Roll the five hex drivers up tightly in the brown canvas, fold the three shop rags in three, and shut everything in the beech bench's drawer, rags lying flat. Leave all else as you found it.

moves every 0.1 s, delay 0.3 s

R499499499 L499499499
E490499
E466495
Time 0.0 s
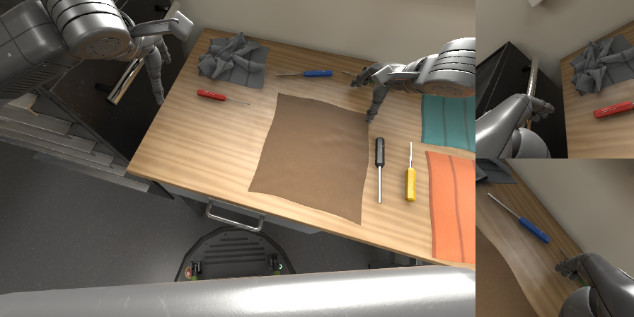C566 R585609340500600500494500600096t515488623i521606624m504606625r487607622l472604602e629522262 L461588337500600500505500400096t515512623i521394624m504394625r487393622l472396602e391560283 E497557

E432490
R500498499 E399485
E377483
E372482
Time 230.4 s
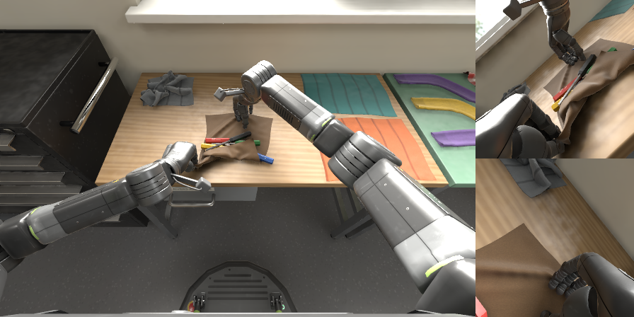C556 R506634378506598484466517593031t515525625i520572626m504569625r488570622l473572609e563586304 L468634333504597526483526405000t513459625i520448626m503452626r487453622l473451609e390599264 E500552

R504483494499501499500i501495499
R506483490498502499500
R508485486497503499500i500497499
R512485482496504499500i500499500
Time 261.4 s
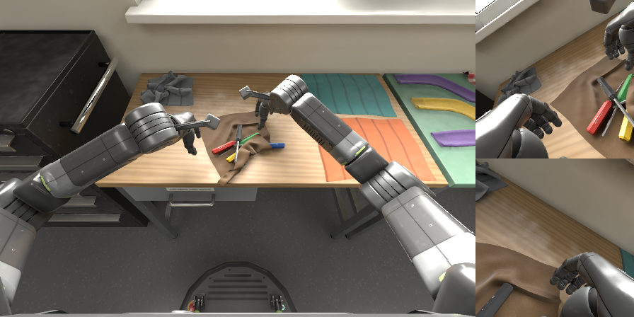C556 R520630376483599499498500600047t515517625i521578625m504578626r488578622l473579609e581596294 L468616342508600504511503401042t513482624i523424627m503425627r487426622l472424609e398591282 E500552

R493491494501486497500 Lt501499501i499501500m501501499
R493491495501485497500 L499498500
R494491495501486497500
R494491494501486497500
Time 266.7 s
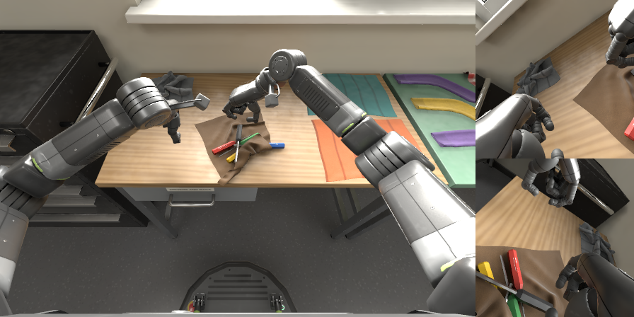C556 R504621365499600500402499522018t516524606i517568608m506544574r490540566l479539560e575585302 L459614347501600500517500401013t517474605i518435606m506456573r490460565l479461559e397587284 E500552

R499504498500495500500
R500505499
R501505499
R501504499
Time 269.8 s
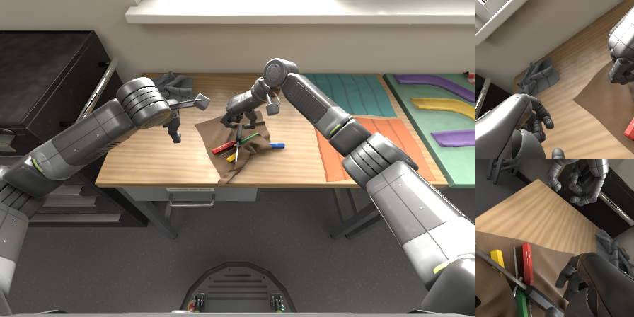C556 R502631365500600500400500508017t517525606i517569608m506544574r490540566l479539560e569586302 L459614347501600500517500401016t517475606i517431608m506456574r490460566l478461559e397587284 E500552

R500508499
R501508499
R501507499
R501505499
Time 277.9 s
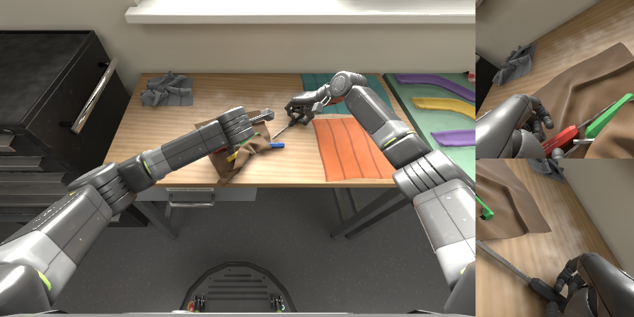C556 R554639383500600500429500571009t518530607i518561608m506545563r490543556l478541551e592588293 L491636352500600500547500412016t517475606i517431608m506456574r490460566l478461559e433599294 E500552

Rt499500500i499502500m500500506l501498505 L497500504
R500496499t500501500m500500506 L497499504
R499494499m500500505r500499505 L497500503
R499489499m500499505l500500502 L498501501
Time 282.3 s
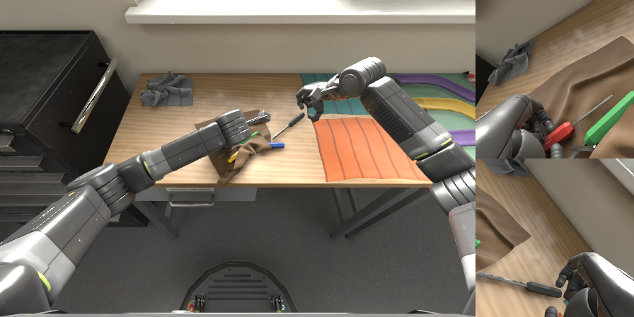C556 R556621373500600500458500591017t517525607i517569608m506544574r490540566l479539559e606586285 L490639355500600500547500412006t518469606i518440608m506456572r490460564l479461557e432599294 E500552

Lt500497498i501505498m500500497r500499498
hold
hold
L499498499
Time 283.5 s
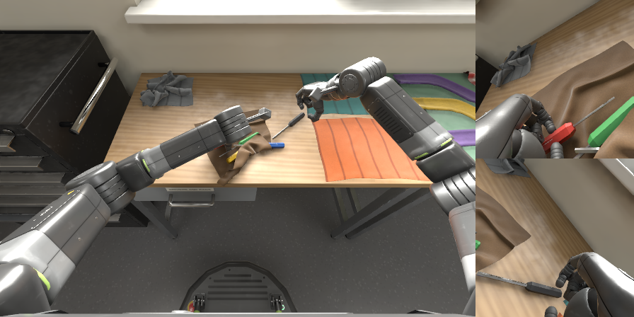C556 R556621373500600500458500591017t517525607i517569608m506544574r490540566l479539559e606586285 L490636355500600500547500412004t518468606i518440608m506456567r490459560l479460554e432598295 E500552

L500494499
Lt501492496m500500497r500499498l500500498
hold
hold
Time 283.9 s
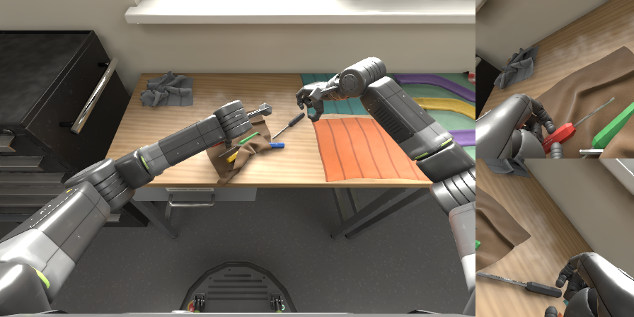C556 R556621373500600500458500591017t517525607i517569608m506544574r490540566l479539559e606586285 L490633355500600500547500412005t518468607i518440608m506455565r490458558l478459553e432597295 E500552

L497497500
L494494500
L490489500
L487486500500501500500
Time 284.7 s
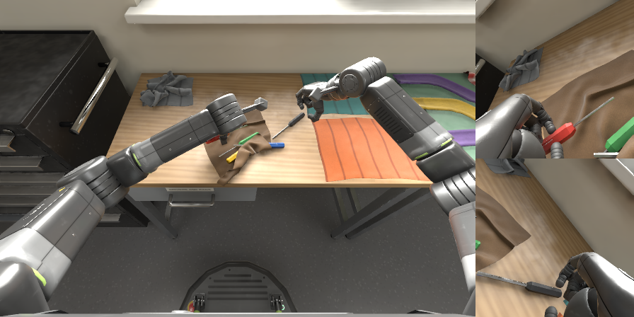C556 R556621373500600500458500591017t517525607i517569608m506544574r490540566l479539559e606586285 L484627355500600500545500411005t518468607i518440608m506455563r490457557l478459551e427595295 E500552

R492499493500504500500 L455499503500512500500
R488499490500506500500 L453500503500512500500
R483500486500509500500 L452501503500512500500
R480500483501510500500 L452501503500513499500
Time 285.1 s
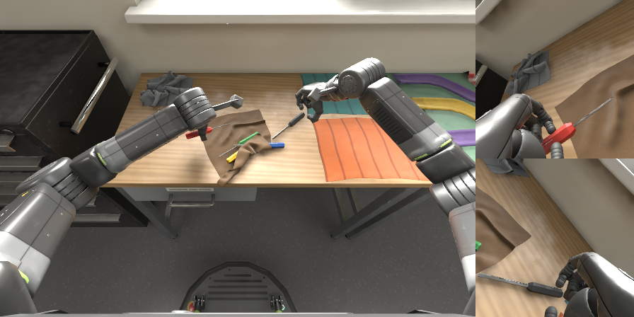C556 R555621372500600500461500592017t517525607i517569608m506544574r490540566l479539559e606586285 L468626357500600500533500406005t518468607i518440608m506455563r490457557l478459551e411592290 E500552

R479501482500511499500 L453501504500513499500e462485476
R479500482500511499500 L454501504500512500500e466483477
R478500482500512500500 L458503503500511500500
R479501482500512500500 L465505502500509500500
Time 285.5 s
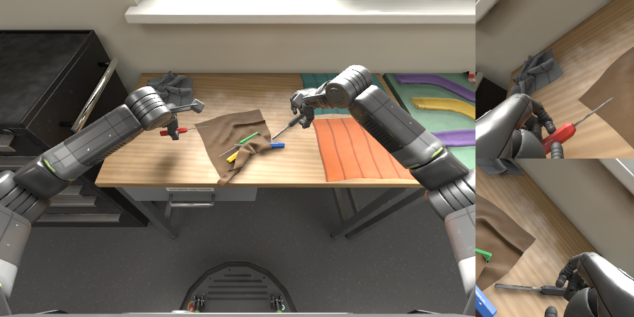C556 R547622366500600500474500597017t517525607i517569608m506544574r490540566l479539559e605589284 L448626359500600500515500401005t518468607i518440608m506455563r490457557l478459551e394588280 E500552

R480501483500511500500 L475509501500506500500
R482501484500510500500 L484511501501504500500
R486504486499508500500 L493514500
R490508490499506500500 L498514499
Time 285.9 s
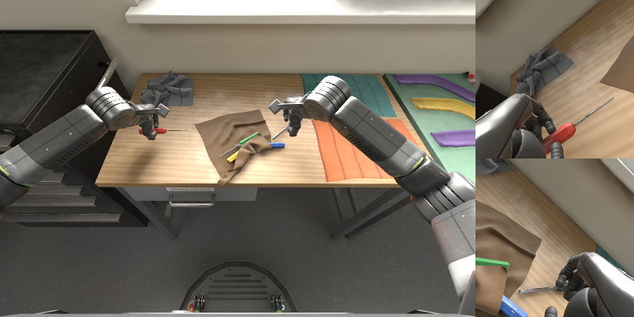C556 R539622359500600501491499600017t517525607i517569608m506544574r490540566l479539559e600594285 L433629360500600500502500400005t518468607i518440608m506455563r490457557l478459551e385583273 E500552

R494511494500503500500 L501513499500500500500
R498512497 L501511499
R500512498 L501508499
R500510499 L501505499t500494497i501507497r500500499
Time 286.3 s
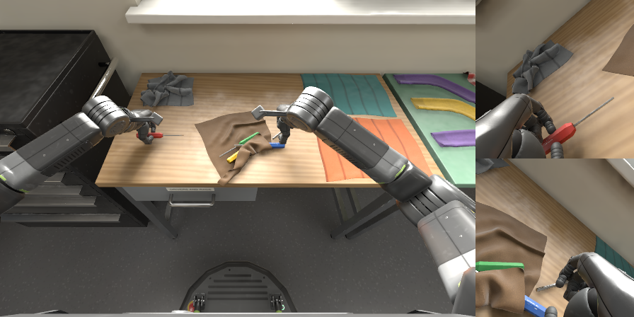C556 R534625355500600500500500600017t517525607i517569608m506544574r490540566l479539559e597596285 L431635360500600500500500400005t518468607i518440608m506455563r490457557l478459551e384585271 E500552

R500507499500500500500 L501503499t500498499i501503499
R501504499 L501502499t500501500i500499500r500500501
Lt500502500r500500501
L501500499t500502500i499498500
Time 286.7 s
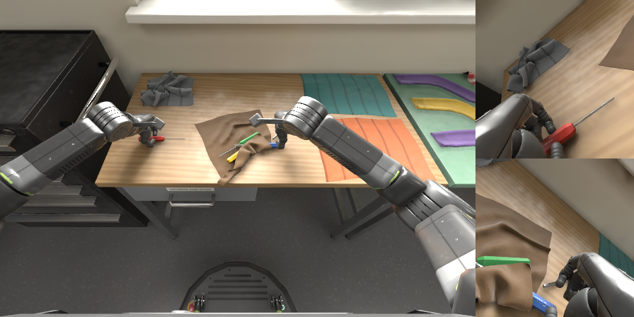C556 R533630354500600500500500600017t517525607i517569608m506544574r490540566l479539559e596599283 L431639360500600500500500400005t518468607i518440609m506455563r490457556l478459551e385586271 E500552

Lt500503500i499497500
Lt500505500i499494499m500500502r500500501l500501501
Lt500503500m500501506r500500503l501502503
L500497499t500501500m500500506r500502506l501501505
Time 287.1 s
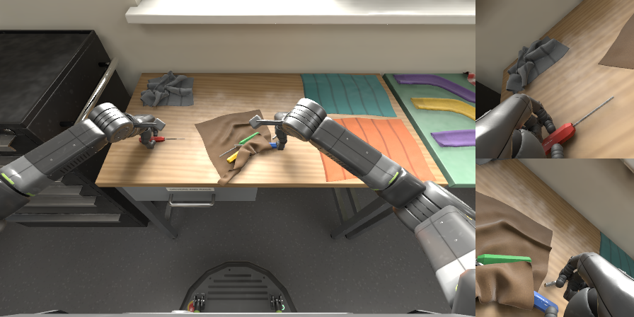C556 R534631354500600500500500600017t517525607i517569608m506544574r490540566l479539559e596599283 L431639360500600500500500400009t518470607i518437609m506455563r490457557l478459551e385587271 E500552

L500495499m500500506
L500492500i500501500m500500505r500500503l500500502
L501488500i500501500m500501504r500500502l500500502
L501485499r500500502
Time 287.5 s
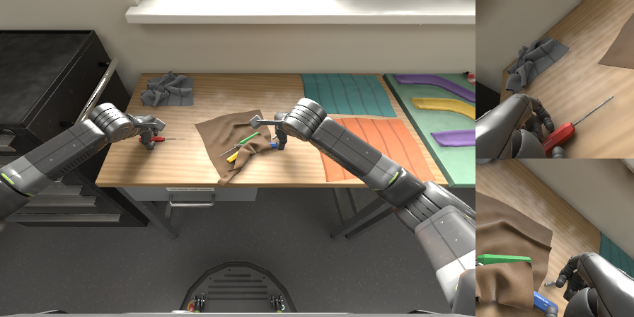C556 R534631354500600500500500600017t517525607i517569608m506544574r490540566l479539559e596599283 L431639360500600500500500400014t518473607i517433608m506456570r490459563l479460556e385586271 E500552

L500484499l500500502
R500499499 L500484499m500500501r500501501
L500485499r500501501
L500487499l501500501
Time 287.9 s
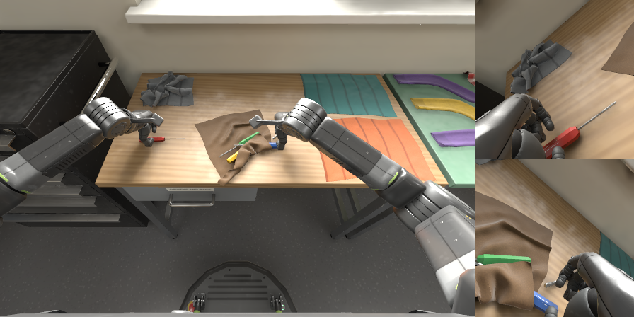C556 R534631354500600500500500600017t517525607i517569608m506544574r490540566l479539559e596599283 L431634360500600500500500400013t518473607i517433608m506457573r490459565l478460558e385585271 E500552

L501490500
L501493500
hold
L501498499
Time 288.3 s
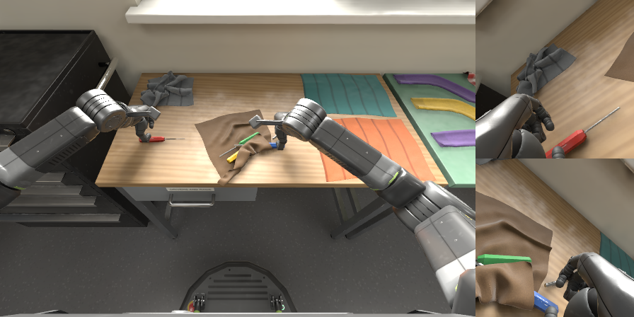C556 R533631354500600500500500600017t517525607i517569608m506544574r490540566l479539559e596599283 L431629360500600500500500400013t518473607i517433608m506457574r490460566l479460559e384583272 E500552

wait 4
R502499500 L502499499
hold
hold
hold
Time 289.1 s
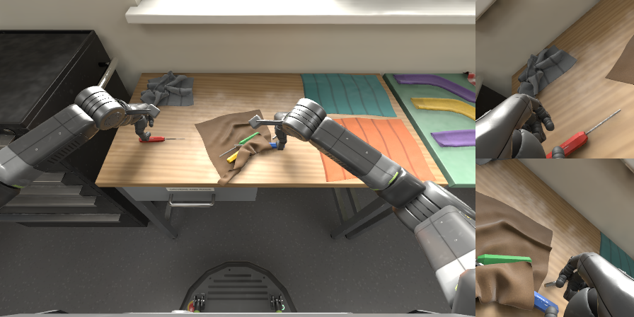C556 R533631354500600500500500600017t517525607i517569608m506544574r490540566l479539559e596599283 L431628360500600500500500400013t518473607i517433608m506457574r490460566l479460559e384583272 E500552

R500501498
R500504497
R500507496
R500508496
R500509497
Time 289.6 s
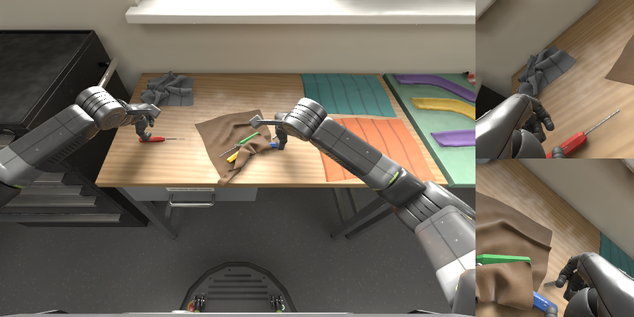C556 R534631354500600500501500600017t517525607i517569608m506544574r490540566l479539559e596599283 L432628360500600500500500400013t518473607i517433608m506457574r490460566l479460559e384583272 E500552

R501510499
R501510499
R501508499
R500506499e501499500
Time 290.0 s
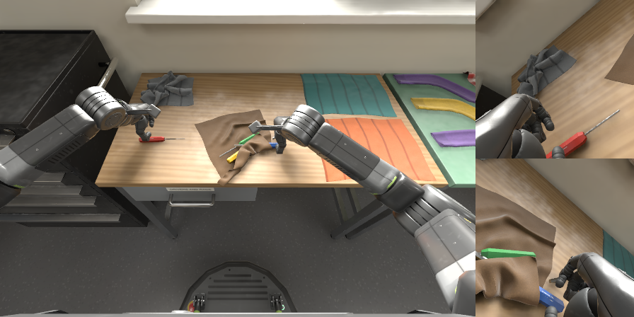C556 R534634353500600500500500600017t517525607i517569608m506544574r490540566l479539559e596601282 L432628360500600500500500400013t518473607i517433608m506457574r490460566l479460559e384583272 E500552

R500504499
hold
L501499499
hold
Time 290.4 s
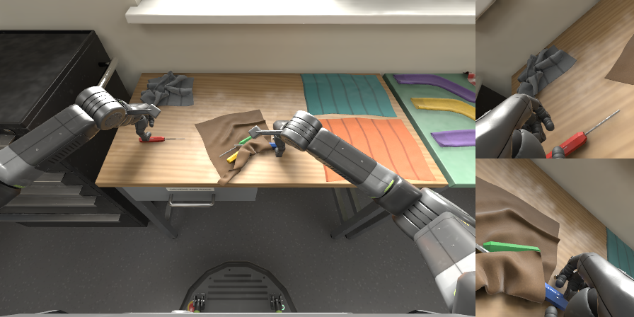C556 R534639353500600500500500600017t517525607i517569608m506544574r490540566l479539559e596601281 L432628360500600500500500400013t518473607i517433608m506457574r490460566l479460559e384583272 E500552

hold
R501500500
hold
R501501499
hold
R500501499
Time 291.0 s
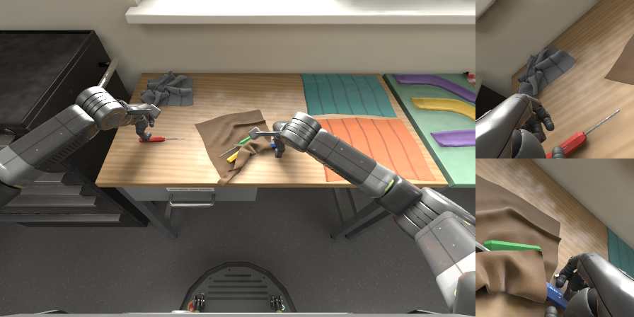C556 R534639353500600500500500600017t517525607i517569608m506544574r490540566l479539559e597601281 L432628360500600500500500400013t518473607i517433608m506457574r490460566l479460559e384583272 E500552

Ri500499500
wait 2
Rt500505500i500495500
hold
Ri501495500
R501501498i501495500
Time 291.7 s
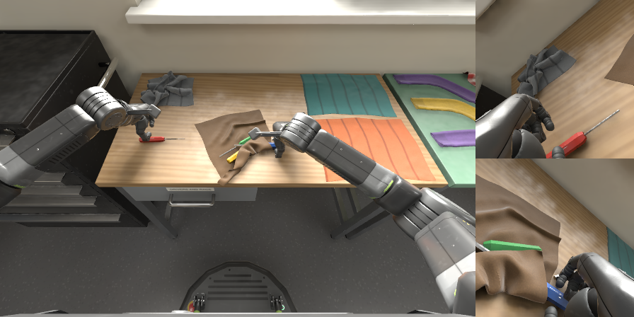C556 R534640354500600501501499600017t517525607i517569608m506544574r490540566l479539559e596602281 L432628360500600500500500400013t518473607i517433608m506457574r490460566l479460559e384583272 E500552

Rt500501500i501495500
Rt500502500i500495500
Rt500500499i500499500
Rt500502498i500498498m500500499l500500499
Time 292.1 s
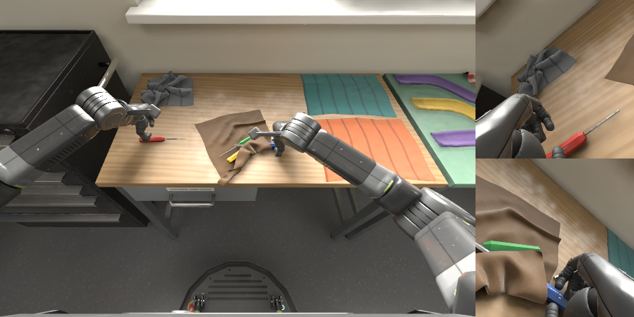C556 R534639354500600501501499600009t517530607i518563608m506544574r490540566l479539559e597601281 L432628360500600500500500400013t518473607i517433608m506457574r490460566l479460559e384583272 E500552

R501500499t501505497i501495497m500500497r500500497l500500497
Rt500507497i501493497l501500497
Rt500505498m500500497r500500497
Rt500507498i501492498m500500497r500500497l501501498
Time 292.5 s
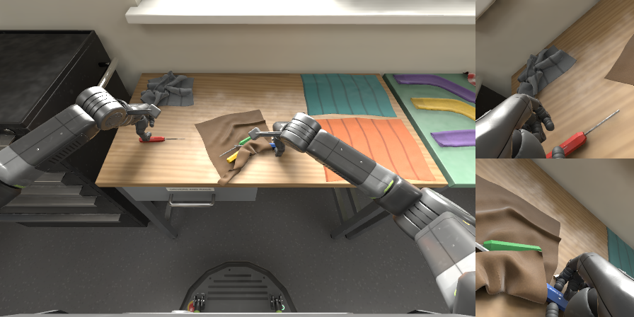C556 R534640353500600501501499600008t517530606i518562608m506544574r490540566l479539559e597602281 L432628360500600500500500400013t518473607i517433608m506457574r490460566l479460559e384583272 E500552

Rt501504499i501495499m500500497l501500498
Rt500502499i500497499m500500497r500500497l500500498
R500500499t500503498i501496498m500500497l500500498
Rt500504498i501494497m500500497r500501497l500501498
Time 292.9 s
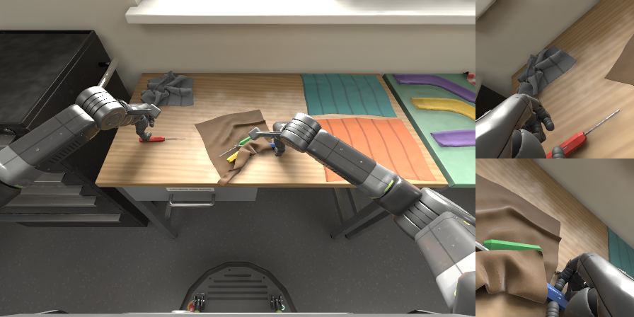C556 R534640353500600500500500600006t518532606i518561608m506544569r490540561l479540555e597601281 L432628360500600500500500400013t518473607i517433608m506457574r490460566l479460559e384583272 E500552

R502500499t500505498i501493497m500500497l500501498
R505499499m500501498r500501498
R510497499t500506497i501492496m500501498r500501498l500501499
R514496500t500505498i501493497l500501499
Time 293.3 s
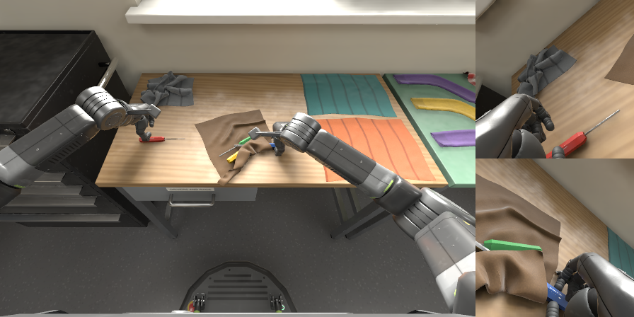C556 R534640353500600500500500600006t518532606i518561608m506544565r490541558l479540553e597601281 L432628360500600500500500400013t518473607i517433608m506457574r490460566l479460559e384583272 E500552

R517496500t500503498i501496498r500501499
R519496500t500502499
R522497499m500500501r499501501l500500501
R525498499i500497499m500500502
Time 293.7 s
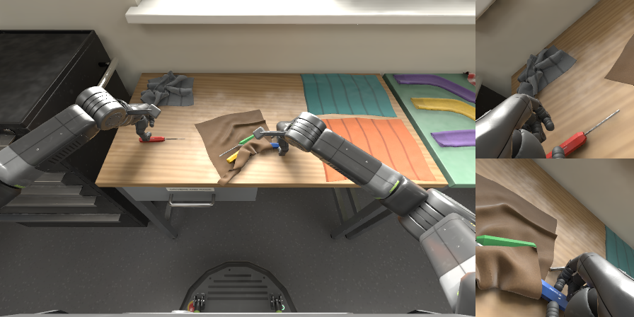C556 R538639353500600500501500600006t518532606i518560607m506545563r490542556l478541551e600600279 L432628360500600500500500400013t518473607i517433608m506457574r490460566l479460559e384583272 E500552

R526499499r500500501
R526498500
R525498499
R525498499
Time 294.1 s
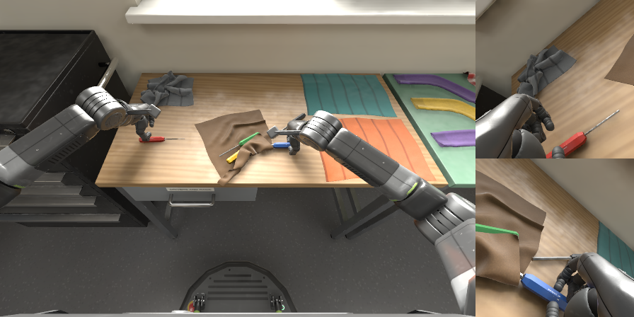C556 R546638353500600500500500600006t518532607i518561607m506545564r490543557l478541552e605599276 L432628360500600500500500400013t518473607i517433608m506457574r490460566l479460559e384583272 E500552

R525498499
R524499500
R520499501500497500500e513489493
R515499501500494500500
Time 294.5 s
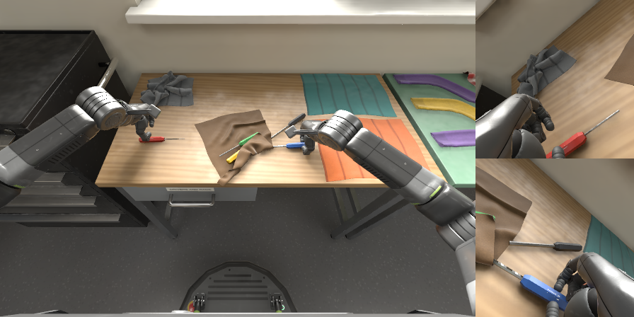C556 R558638353500600500500500600006t518532607i518561608m506545565r490542558l478541552e613595270 L432628360500600500500500400013t518473607i517433608m506457574r490460566l479460559e384583272 E500552

R508498502500491500500
R501498502500489500500
R498497503500487500500
R497498503500486500500
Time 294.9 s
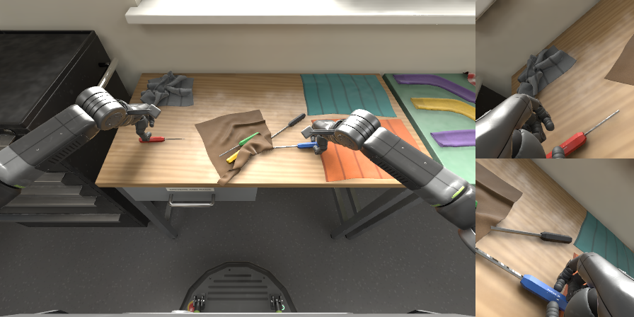C556 R566638354500600500495500600006t518532607i518561608m506545565r490542558l478541552e617591268 L432628360500600500500500400013t518473607i517433608m506457574r490460566l479460559e384583272 E500552

R497498503501486501500
R497498503500486501500
R497498503500486500500
R497498503500487500500
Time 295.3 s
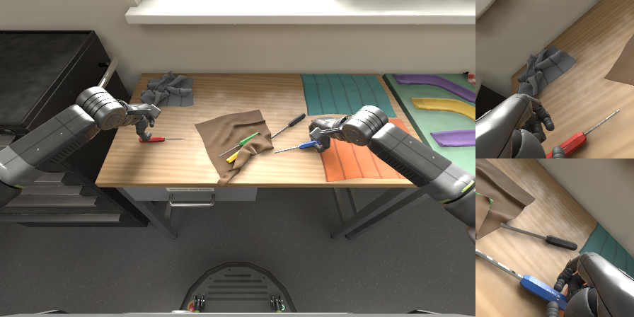C556 R565638356500600500478500598006t518532607i518561608m506545565r490542558l478541552e618589269 L432628360500600500500500400013t518473607i517433608m506457574r490460566l479460559e384583272 E500552

R497499503500487500500
R497500503500486500500
R498500504501486501500
R498499504500486501500
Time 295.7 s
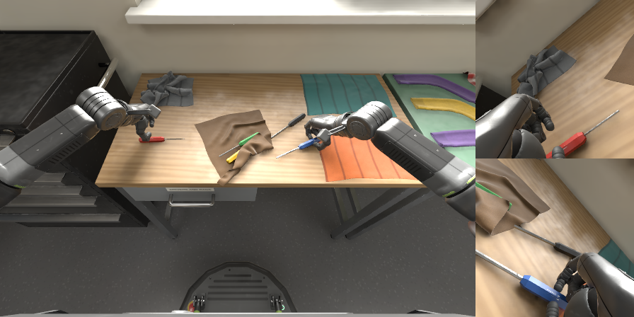C556 R564638357500600500457500590006t518532607i518561608m506545565r490542558l478541552e618587271 L432628360500600500500500400013t518473607i517433608m506457574r490460566l479460559e384583272 E500552

R498500503500487500500
R497500503500488500500
R498501502500491500500
R499502501500494500500
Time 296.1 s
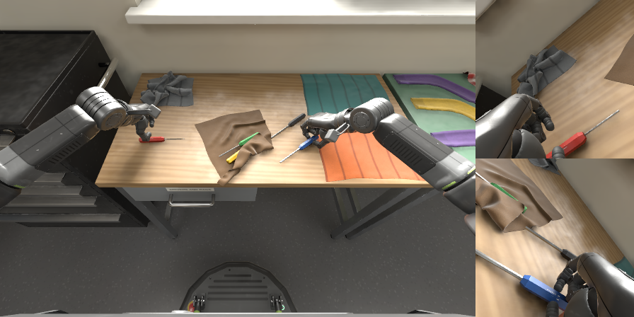C556 R563638359500600500441500581006t518532607i518561608m506545565r490542558l478541552e617587273 L432628360500600500500500400013t518473607i517433608m506457574r490460566l479460559e384583272 E500552

R500502500
hold
R500500499
hold
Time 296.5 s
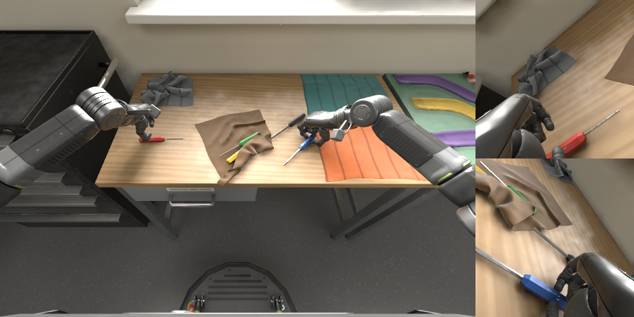C556 R562639360500600500430500572006t518532607i518561608m506545565r490542558l478541552e615587275 L432628360500600500500500400013t518473607i517433608m506457574r490460566l479460559e384583272 E500552

hold
Rt500501499 Lt499502500i500498500
Ri500499500
Rt500499500i500501500
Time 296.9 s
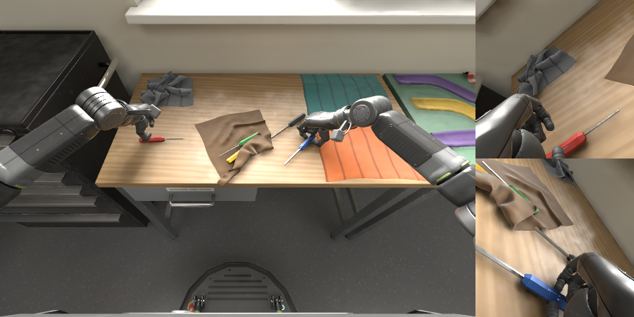C556 R562639360500600500430500571006t518532606i518561608m506545565r490542558l478541552e615587275 L432628360500600500500500400013t518473607i517433608m506457574r490460566l479460559e384583272 E500552

Rt500498500i500501500
Rt500497501i500502500
Rt500497501i500502500
Rt500496500i500503500
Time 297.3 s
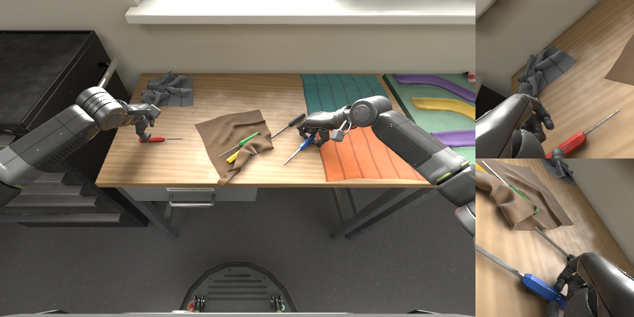C556 R562639360500600500430500572007t518531606i518562608m506545565r490542558l478541552e615587275 L432628360500600500500500400015t517475607i517431608m506457574r490460566l479460559e384583272 E500552

Rt500498500i500503500m500499502r500500502l500500502
Rm500499505r500500503l501499504
Rm500500506r500500504l500500503
Rm500500506r500500503l501498504
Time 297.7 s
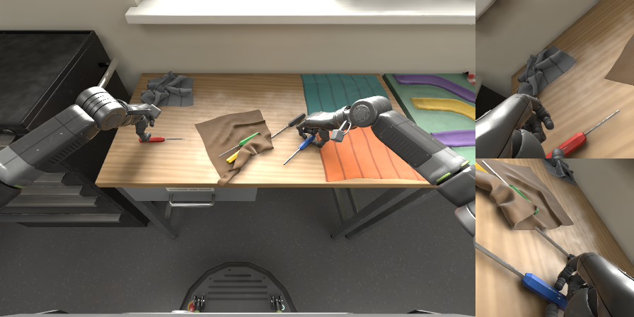C556 R562640360500600500430500572013t518527607i518565608m506545565r490542558l478541552e615587275 L432628360500600500500500400015t517475607i517431608m506457574r490460566l479460559e384583272 E500552

Rm500500504
Rm500500503r500500502l501499503
Rl500500502
Rm500500501r500500502
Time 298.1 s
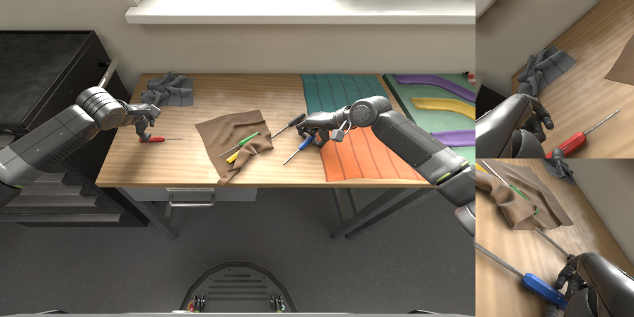C556 R562640360500600500430500572014t518527607i518567608m506544572r490542562l479540557e615587275 L432628360500600500500500400015t517475607i517431608m506457574r490460566l479460559e384583272 E500552

Rr500499501
hold
R500497500r500499501
R500495500
R500492499r500499501 L502499498
R500489499 L505498498500499500500
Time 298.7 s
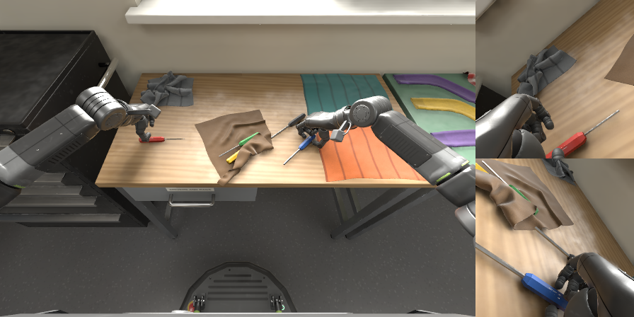C556 R562639360500600500430500572013t518527607i518567608m506544574r490541565l478539559e615587275 L432628360500600500500500400015t517475607i517431608m506457574r490460566l479460559e384583272 E500552

R500486499 L512497496500496499500
R500484499 L519496494500493498500e506503507
R499483500 L528495490500490498500
R495484501 L535494489500489498500
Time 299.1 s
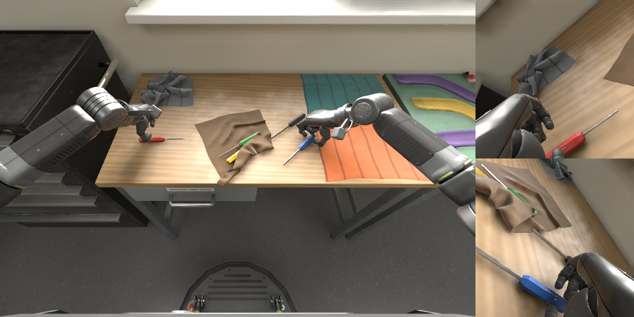C556 R562637360500600500430500572013t518527607i518567608m506544574r490540566l479539559e615586276 L433628360500600500500500400016t517475607i517431608m506457574r490460566l479460559e384583272 E500552

R488487503499502501500 L538493488500488497500
R481490506498504502500 L539493487501487497500
R473493509498506502500e486500516 L540494487501486497500
R466495511498507503500e481501519 L540494487501486497500
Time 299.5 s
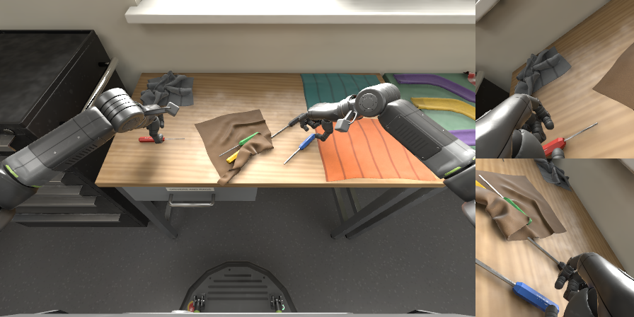C556 R560629361500600500430500572013t518527607i518567608m506544574r490540566l479539559e615584277 L446626356504600501516500401016t517475607i517431608m506457574r490460566l479460559e391588278 E500552

R462496512497507504500 L539493487501487498500
R461496512497508504500 L540493487501487498500
R462496512498508504500 L539494487501487497500e538509517
R462496512498508504500 L539493487501487497500e539508516
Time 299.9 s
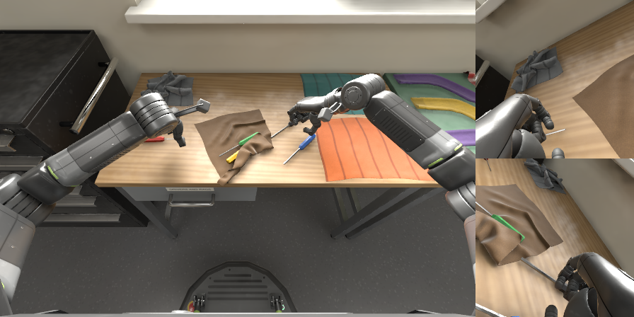C556 R548627365495600496437500578013t518527607i518567608m506544574r490540566l479539559e607585285 L463623351508600503536500407016t517475607i517431608m506457574r490460566l479460559e404594285 E500552

R462497512498508504500 L539493487501487498500e542507515
R463497512498508503500 L539494487501487498500e543505513
R465498511498507503500 L537495487501488498500e532486520
R468500509498507503500 L532498489501489498500e520467527
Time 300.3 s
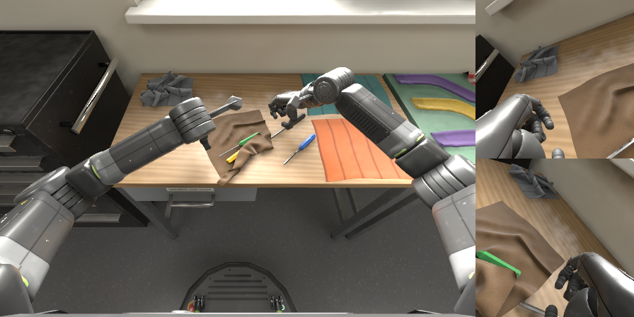C556 R533626370489599493445500584013t518527607i518567608m506544574r490540566l479539559e599586291 L478621346511599507551500414016t517475607i517431608m506457574r490460566l479460559e416597290 E500552

R475503507499505503500 L522502492501492499500e513471521
R482507505500503502500 L515506494501495499500e511486511
R490511502 L508510496500497499500e505494505
R494514500 L503512498e500494503
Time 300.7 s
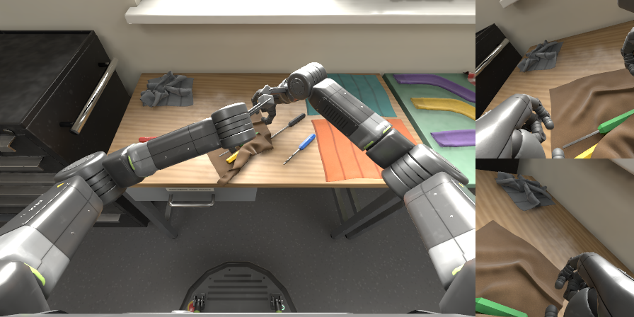C556 R517626375483598491456501590013t518527607i518567608m506544574r490540566l479539559e585587298 L494620341512599511567500425016t517475607i517431608m506457574r490460566l479460559e431589300 E500552

R496514500 L500512499e497497501
R497515499 L499510500
R497514499 L499508499
R498511500 L499504499
